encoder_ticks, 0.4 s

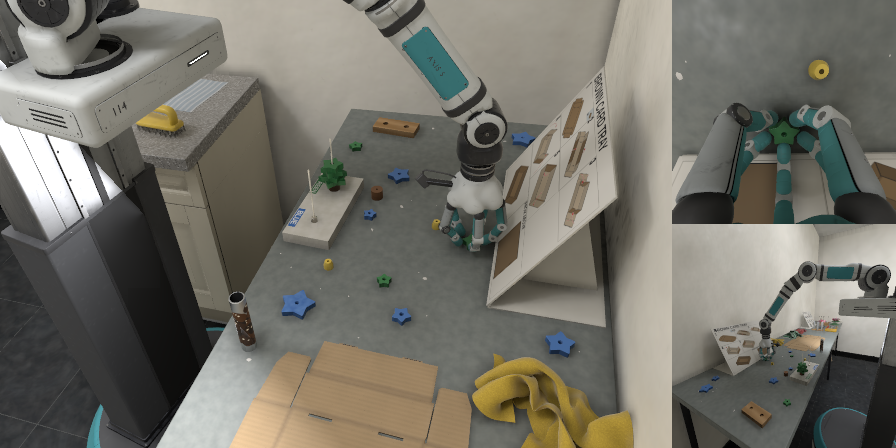R joints -28 76 68 0 36 -17, 610 292 821, 0 0 -100, 70 71 0, 35, tips 0 -25 146, 23 -7 146, 15 20 146, -15 20 147, -23 -8 147. Torso joints 867. Base. Camera 818 -552 1568, -40 66 -64, 88 46 -7
1730,2917,2820,2047,2452,1850,35,0,-25,146,23,-7,146,15,20,146,-15,20,147,-23,-8,147,867,0,0,2048

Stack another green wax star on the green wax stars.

1732,2929,2803,2048,2459,1848,35,0,-26,146,23,-7,146,15,20,146,-15,21,147,-23,-8,147,867,0,0,2048
